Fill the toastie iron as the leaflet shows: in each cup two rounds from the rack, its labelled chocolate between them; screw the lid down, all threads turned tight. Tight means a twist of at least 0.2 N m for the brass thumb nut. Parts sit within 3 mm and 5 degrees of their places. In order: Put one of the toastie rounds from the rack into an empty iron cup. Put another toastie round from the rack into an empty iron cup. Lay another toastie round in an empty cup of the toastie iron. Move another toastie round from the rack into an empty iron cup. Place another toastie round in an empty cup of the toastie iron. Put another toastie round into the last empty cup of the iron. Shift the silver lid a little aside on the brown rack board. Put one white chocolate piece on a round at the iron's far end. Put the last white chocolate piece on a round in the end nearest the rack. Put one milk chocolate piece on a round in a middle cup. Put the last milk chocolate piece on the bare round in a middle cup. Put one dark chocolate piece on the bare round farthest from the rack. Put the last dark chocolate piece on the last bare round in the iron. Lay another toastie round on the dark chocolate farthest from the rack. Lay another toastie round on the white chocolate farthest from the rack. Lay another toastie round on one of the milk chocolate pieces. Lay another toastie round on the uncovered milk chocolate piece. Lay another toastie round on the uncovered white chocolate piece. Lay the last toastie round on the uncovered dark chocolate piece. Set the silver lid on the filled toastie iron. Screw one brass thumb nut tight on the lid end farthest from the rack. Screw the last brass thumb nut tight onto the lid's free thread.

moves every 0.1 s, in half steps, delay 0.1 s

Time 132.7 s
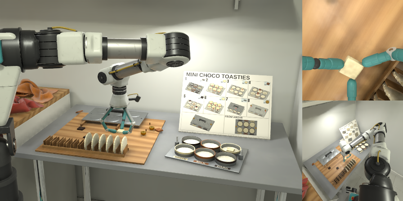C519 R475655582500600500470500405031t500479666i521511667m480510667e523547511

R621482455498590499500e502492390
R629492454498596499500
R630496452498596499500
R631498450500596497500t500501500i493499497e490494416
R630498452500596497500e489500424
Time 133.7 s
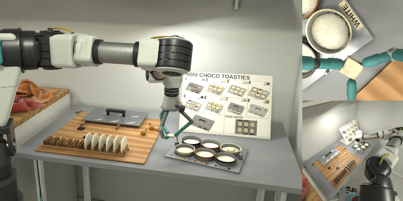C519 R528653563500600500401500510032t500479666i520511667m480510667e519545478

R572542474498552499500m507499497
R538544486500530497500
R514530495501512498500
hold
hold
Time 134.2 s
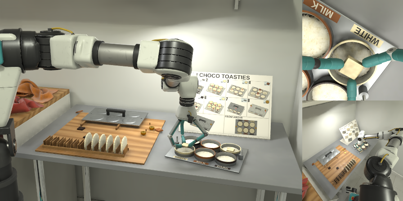C519 R541661559500600500408500540032t500479666i520511667m480510667e519548478

hold
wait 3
R496496499
hold
hold
R497498500
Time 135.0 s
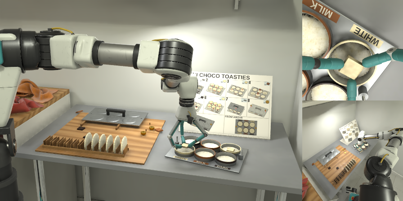C519 R540661559500600500408500540032t500479666i520511667m480510667e519547478

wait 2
R497504500500498500500t500500501i495499498m506500498
R497510500t500499501i496499498m505500498
R499514502500496500500m504500499
R499512502500496500500t500499500i497500499m503500499
R497508500500496500500t500500499i499500500m501500500
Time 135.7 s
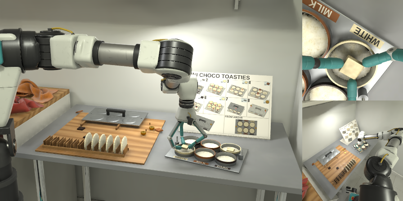C519 R540663559500600500408500538032t500478667i521511667m480511667e520548479

Rt500500499i501500500m499500500
Rt500499500i501501500m499501500
Rt500498501i502501500m498501500
Rt500497501i501501500m498502500
hold
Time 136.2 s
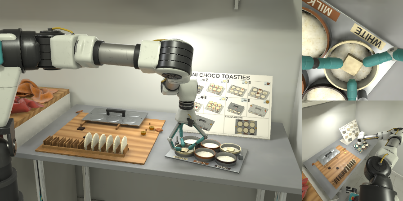C519 R540664559500600500407500537036t500476667i522512667m478511668e520548480

hold
hold
R498480499t500497500i502502500m498502500e500506497
R498460503500504500500t500496500i503502500m497502500
R489442519500522500500i503502500
R479440539500544500500
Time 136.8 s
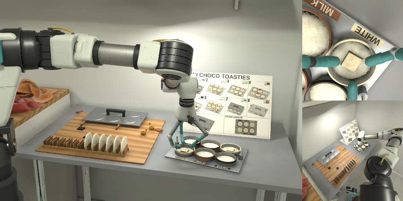C519 R540661560500600500408500539044t500471667i524514667m475514668e519548478

R469454562500566500500e510506540
R465474574500578500500e513514560
R460488580500586500500e514518572
R460496580500588500500e512518578
R459496582500590500500e510514577
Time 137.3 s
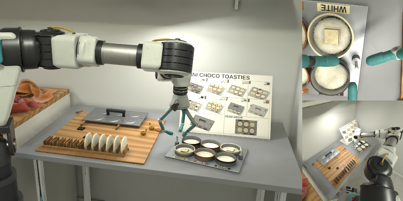C519 R534654573500600500440500580046t500471667i525515667m474515668e521549486

R460498580500588500500e508512583
R460498580500588500500e506506579
R462498579500590500500e504506582
R460498580500590500500e498502583
R460496580501590498500e495502584
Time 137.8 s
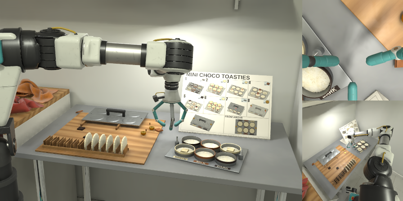C519 R526654591500600499502501600046t500471667i525515667m474515668e523551502

R459496579501588498500e494498582
R460498577501588498500e490498584
R462508574500584500500
R467518568500576500500
R475528547502556501500
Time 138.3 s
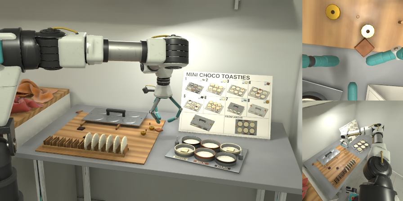C519 R518655609500600499563501578046t500471667i525515667m474515668e521551520

R485530526503534500500
R494522508
hold
hold
R498498496500500500500
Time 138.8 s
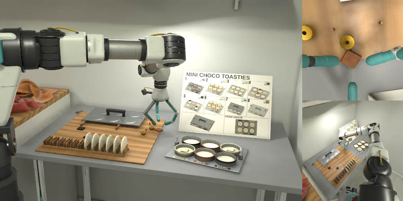C519 R515660614500600500577500564046t500471667i525515667m474515668e519550529

hold
R498498496
R498508496
R498518496500502500500
R496528495
R496532495
R495532496501502498500
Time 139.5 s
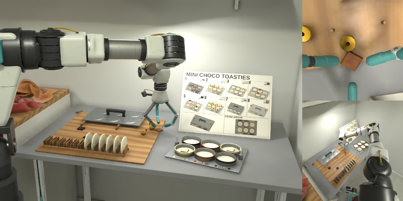C519 R515663614500600499578501563046t500471667i525515667m474515668e519550530

R498526496
R498516496
hold
hold
Rt500502501i498499500m503499500
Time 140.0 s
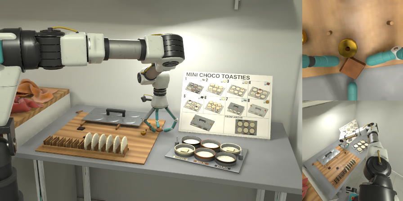C519 R515668614500600500578500562045t500471667i525515667m474515668e519551532

Rt500504501i496498500m504498500
Rt500504501m504497500
Rt500505500i496498500m504497500
Rt500505500i496497500m504497500
Rt500501500i500499500m501500500
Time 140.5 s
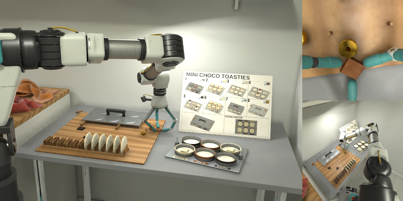C519 R515668614500600500578500562033t500477667i521512668m480511668e519551532

Rt500502499i497498498m504499498
Rt500503498i494497497m506497497
Rm506497497
hold
hold
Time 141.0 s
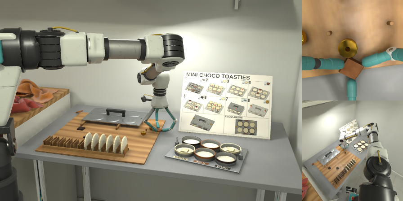C519 R515669614500600500578500562031t500479666i521510667m480510667e519551532

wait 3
R498498496
R499498494
hold
Rm507499497
Ri493499498
hold
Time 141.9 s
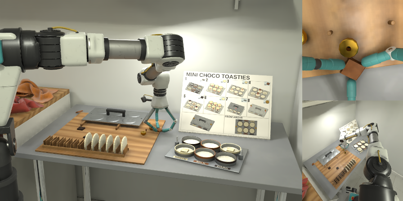C519 R515669613500600500578500562030t500481665i521510667m480510667e519551532

R498494499
R498490499
R498482499
R498466496i493500497
R500452493
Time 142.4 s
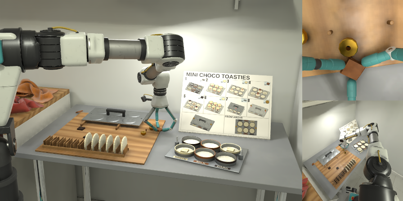C519 R515667613500600500578500562030t500481665i521510667m480510667e519551531

R514432478500496500500i494499498m506498498
R527422457499492502500
R548434429499486502500
R565456406499480502500
R575478392500476500500
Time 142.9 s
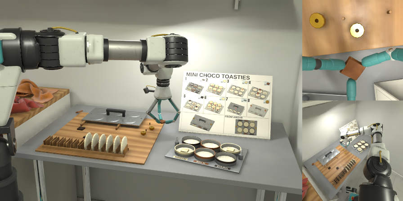C519 R521654605500600500575500567030t500481665i521510667m480509667e522550515

R579490387500474500500e507516390
R580496385500474500500m506499497e500520396
R580498385500476500500e495518399
R580498385500476500500e492504410
R580498385498476499500e490496420
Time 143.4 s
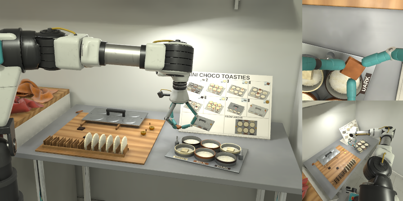C519 R537652584500600500562500578030t500481665i521510667m480509667e522552496

R580498385498476499500e488496429
R579502387498476499500e486498435
R573514395500476500500e486502445
R566530407500480500500e491508466
R546542435498486499500
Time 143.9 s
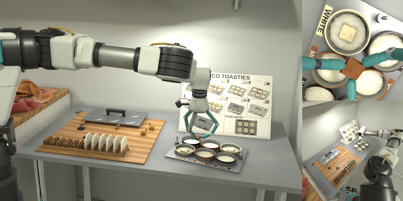C519 R554653559500600500547500588030t500481665i521510667m480509667e519551478

R525542463498492499500
R508530486
R501514496500498500500
R498502499
hold
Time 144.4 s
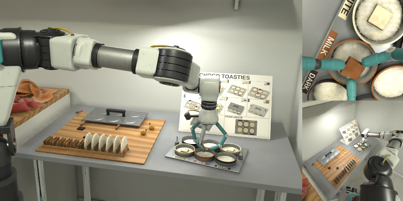C519 R561661550499600499541501591030t500481665i521510667m480509667e518552475

hold
Rm506499498
hold
R496496502
Ri494498497
hold
R497498500
hold
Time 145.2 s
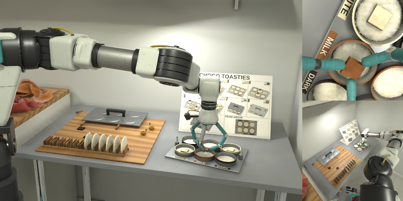C519 R560661551499600500541501591030t500481665i521510667m480509667e518552476

Ri494499498
R497498500i495499498m506500498
R497504500t500499500i496500498m504500498
R497510498500498500500t500498501i497501499m504501499
R495512496500496500500m503500499
R495512496501494498500m502500499
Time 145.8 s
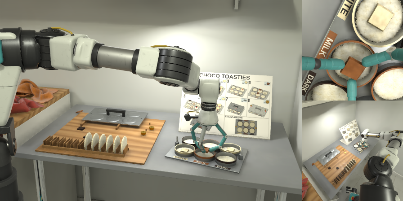C519 R560663550499600499540501592031t500479666i521511667m480510667e519552476

R496508499t500498501i498501500m501501500
Rt500496501i500501500m499502500
R497500500500500500500t500496501i502502500m498503500
Rm498502500
R498496499
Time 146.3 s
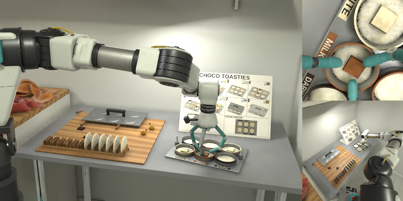C519 R560664550500600500538500592037t500475667i522513667m478513667e519553476

Rt500499500
hold
hold
R497478500t500497500i502501500m497501500
R493456502i503502500m497502500e498498493
R474434518t500497500
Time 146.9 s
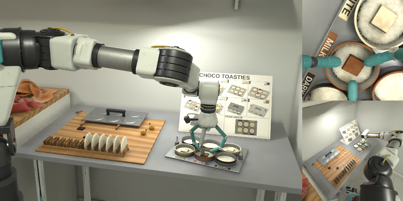C519 R560663550500600500538500592042t500472667i524513667m476514667e518552475

R448426536500502500500
R422442559500504500500
R404464576e511498538
R394484583499504502500e515504554
R391494586500506500500e515508561
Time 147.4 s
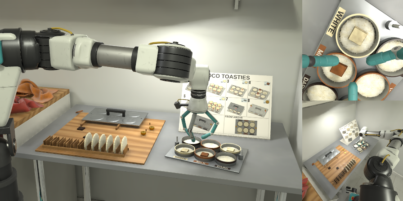C519 R547651561500600500540500592046t500470667i526515667m475515667e519550478

R391498586e515510571
R391498586500504500500
R391496586502504501500
R390496585502506501500
R390498585
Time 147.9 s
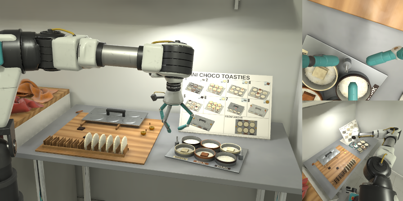C519 R524651580500600500543500590046t500470667i526515667m475515667e522550493

R390498585499504502500
R391498583499504502500
R391498583500504500500
R391498583500504500500
R390496585502506501500
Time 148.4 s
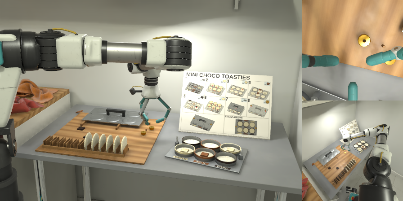C519 R503651597500600499546501589046t500470667i526515667m475515667e522550512

R390496585
R391496583502504501500e467496615
R391498583500504500500e462494619
R391498583500506500500e452492619
R391496583e445492614
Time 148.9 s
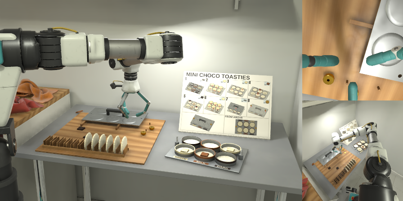C519 R479651617500600499549501587046t500470667i526515667m475515667e517550538

R391496583503504500500e438490614
R392496582503504500500e432492609
R392496585503506500500
R392494585
R391496583502504501500
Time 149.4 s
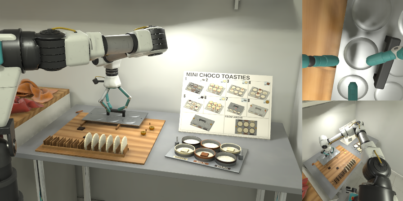C519 R453651638500600500553500585046t500470667i526515667m475515667e499548567

R390498581502504501500
R391498583502506501500
R392498582e389504582
R391496583500504500500e381508576
R389496582500504500500e373512570
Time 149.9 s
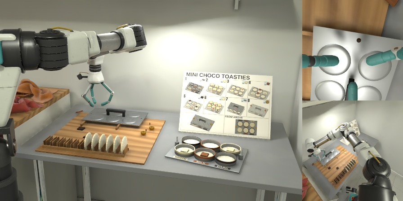C519 R430651657500600499556501583046t500470667i526515667m475515667e477548586

R392504579503504500500
R401520576503504500500
R416538562503504500500
R443548543
R469546522
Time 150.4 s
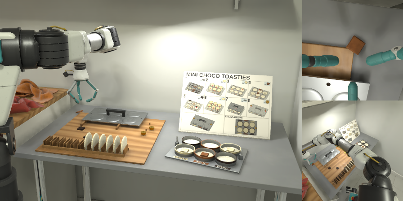C519 R409656674500600499558501581046t500470667i526515667m475515667e450555597

R488530506
hold
hold
hold
hold
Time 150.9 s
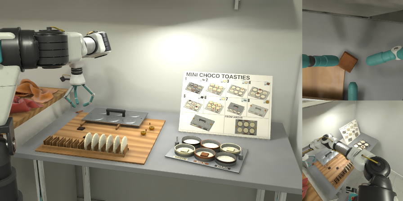C519 R406661676500600500558500581046t500470667i526515667m475515667e447558597

hold
hold
R501496496
R502496494
hold
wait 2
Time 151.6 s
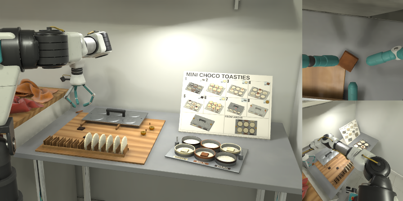C519 R407661675500600500558500581046t500470667i526515667m475515667e448558597

R505502484
R514506471
R523510459e543494489
R525512456
R523512455
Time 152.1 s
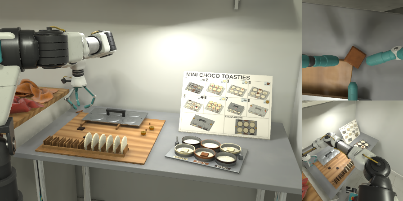C519 R410663670500600500558500581046t500470667i526515667m475515667e455557595

R523514455
R523516459
R518518466
R509516482
R500514493m498500501
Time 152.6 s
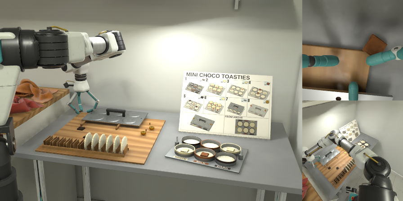C519 R414666663500600501558499581044t500470667i526515667m478515665e463557593

R493514502m496499503
R490512507m495499504
R488510509m496500505
R490508510m496501505
R488508513m497502505
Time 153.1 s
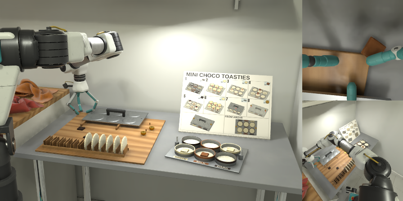C519 R413667665501600500558499581045t500470667i526515667m474513666e459558594

R483506520498498503500m498503505
R482504524499496504500
R481502526500494503500m499503503
R481500526
R479498525500496503500m501502500
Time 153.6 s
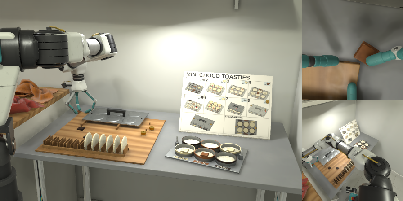C519 R410668670501600500557500582048t500470667i526515667m472515670e454560595

R479496525502496501500e453508513
R482494521500496500500m502500499
R488494513m501499498
Rm501498498
R498496499
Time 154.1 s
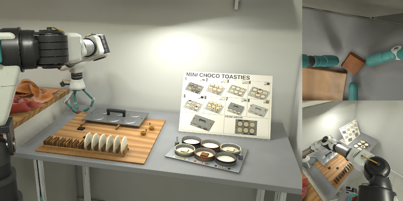C519 R406667675500600499555501584046t500470667i526515667m474515668e445561597

hold
hold
R497498498502502501500
R497502498502506501500
R498504496500508500500
R498506496500508500500
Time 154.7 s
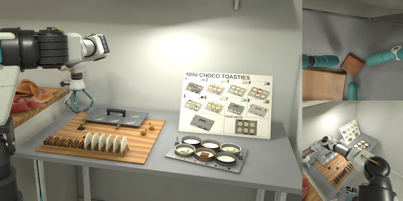C519 R406668675499600500556500583046t500470667i526515667m474515668e445561597

R497510498
R500512497
R500508497501502498500
hold
hold
